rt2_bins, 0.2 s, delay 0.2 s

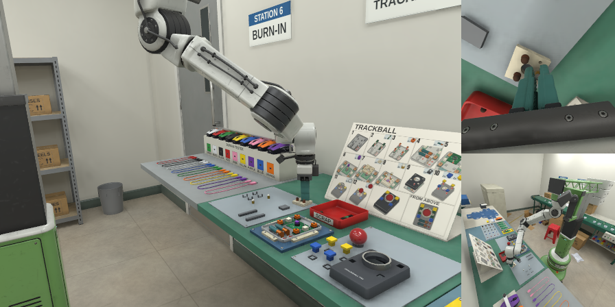R 773 -63 24, 1 0 -100, 69 72 0, 8. Base. Camera 15 -918 440, 47 86 -22, 87 -49 -5

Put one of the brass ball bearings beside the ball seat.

0 128 128 128 128 128 128 192 128 128 128
